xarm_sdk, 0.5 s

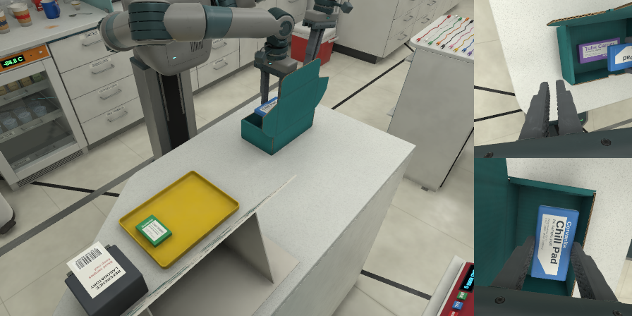R 584 10 116, 0 -1 -100, -100 -7 0, 54. L 562 207 186, 1 -24 -97, 7 -97 24, 11. Base. Camera 1212 -675 718, -57 48 -67, 66 75 -2
right.set_servo_cartesian([584.3, 9.6, 116.3, 179.7, -0.7, -86.0])
right.set_gripper_position(359)
left.set_servo_cartesian([561.6, 206.5, 186.0, 165.9, 0.1, 3.9])
left.set_gripper_position(73)
base.move(0.0, 0.0, 0.0)

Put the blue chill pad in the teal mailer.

right.set_servo_cartesian([589.2, 31.1, 40.6, 180.0, -0.3, -86.1])
right.set_gripper_position(295)
left.set_servo_cartesian([562.0, 205.7, 185.6, 166.0, 0.1, 3.9])
